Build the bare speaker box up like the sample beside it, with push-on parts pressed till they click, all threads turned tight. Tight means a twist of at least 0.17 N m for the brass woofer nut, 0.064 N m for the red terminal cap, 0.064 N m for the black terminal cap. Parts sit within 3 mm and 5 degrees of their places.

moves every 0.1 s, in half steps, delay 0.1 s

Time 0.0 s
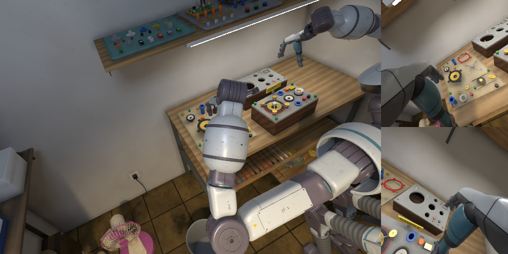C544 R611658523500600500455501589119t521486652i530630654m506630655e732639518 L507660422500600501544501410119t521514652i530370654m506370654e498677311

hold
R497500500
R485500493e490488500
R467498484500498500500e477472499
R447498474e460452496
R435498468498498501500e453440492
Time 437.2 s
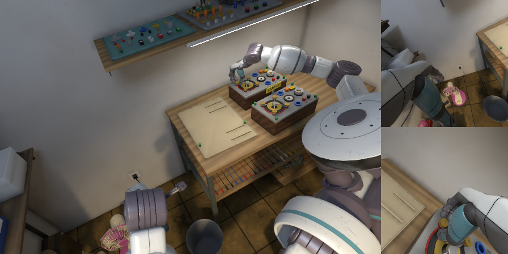C544 R544700550501600500445500583031t521532653i534584655m509583654e662667483 L440661326500600501569501427119t521514652i530370654m506370654e465677216

R500500500t500503501i500495500m500497501
Rt500504501i500494500m500496501
Rt500504500i500494499m500496500
Rt500506500i500494500m500494500
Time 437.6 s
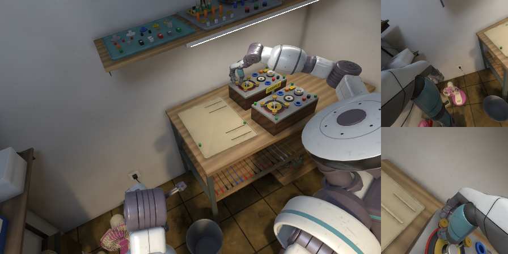C544 R544700550500600500445500583025t521534654i534579655m509580655e662667482 L440661326500600501569501427119t521514652i530370654m506370654e464677216

Rt500505500i500494500m500494500
Rt500505500i500501500m500495500
Rt500505500m500500499
Rt500502499i499496499m500498499
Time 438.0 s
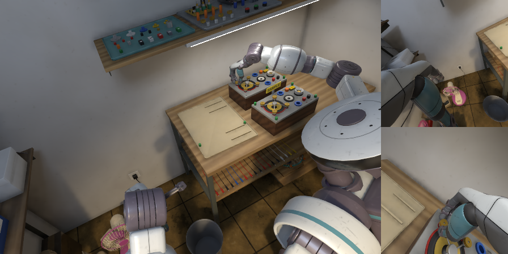C544 R544700550500600500445500583016t521539654i534576655m509576655e662667483 L440661326500600501569501427119t521514652i530370654m506370654e464677216

Rt501511496i499491498m499493497
Rt502518494i498487497m499488496
Rt502523492i498486496m499487495
Rt502519494i498489496m499491496
R500500497500526500500t501517495i498490497m500493497e488494504
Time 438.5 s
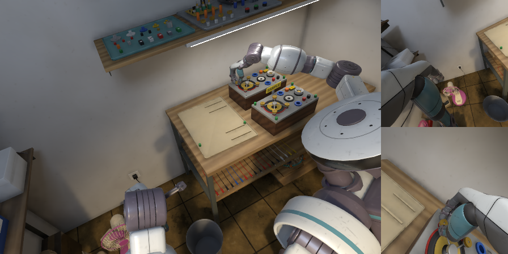C544 R544701550500600500445500583012t522541653i534574655m509574654e662667483 L440661326500600501569501427119t521514652i530370654m506370654e464677216

R499500498500564500500t501519494i498489496m500492496
R497500500500588500500t502521493i497487496m500491496e443488514
R497500500500596500500t505523492i497487495m499488495
R500500500499600498500t508523492
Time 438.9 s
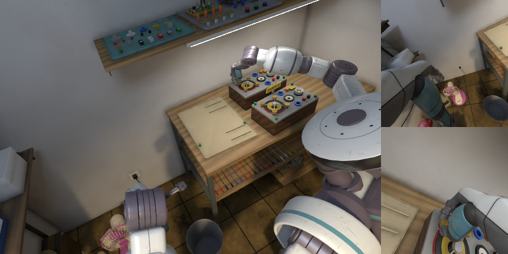C544 R543701550499600500480500598011t517542652i534572654m509575654e657666484 L440661326499600500569501427119t521514652i530370654m506370654e464677216

R500500500500600497500t510523492m499486494e401490512
R500500500500576497500t511523492
R502498499500538497500
Rt514523492
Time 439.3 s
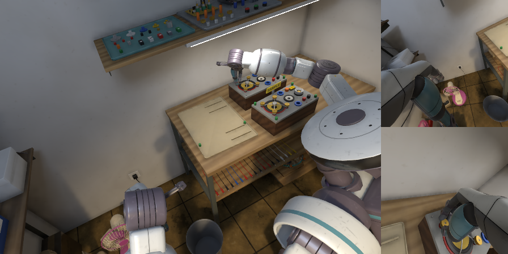C544 R543701550499600500543500590010t514543652i534570654m509576655e639664486 L439661326500600500569501427119t521514652i530370654m506370654e464677216

hold
Rt514522493i497491497
Rt507511497i499496498m499493497
Rt499500500i500499500m500499500
Rt500499500i500501500m500501500
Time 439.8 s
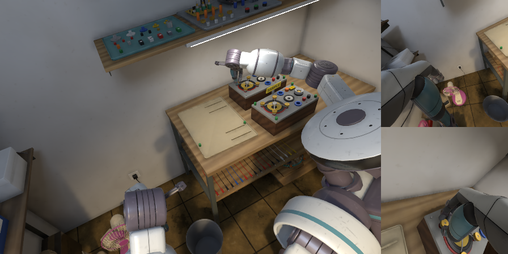C544 R543701550500600500547500588011t514542652i535571654m509577655e638664486 L440661326500600501569501427119t521514652i530370654m506370654e464677216

hold
Rt501499500i499501500m500501500
Rt501499500i499501500
Rt502495500i499505499m500505499
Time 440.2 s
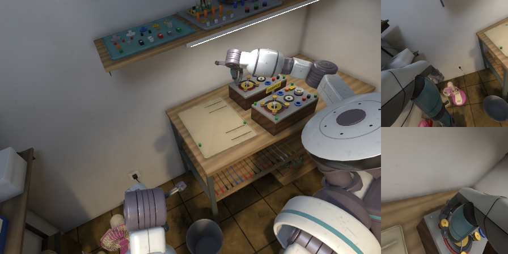C544 R543700550500600500547500588016t513540652i535574655m509578655e637664486 L440661326500600501569501427119t521514652i530370654m506370654e464677216

Rt505491500i500510499m500507499
Rt506492501i499511499m500505500
Rt505496501i499507500m500502500
Ri499502501
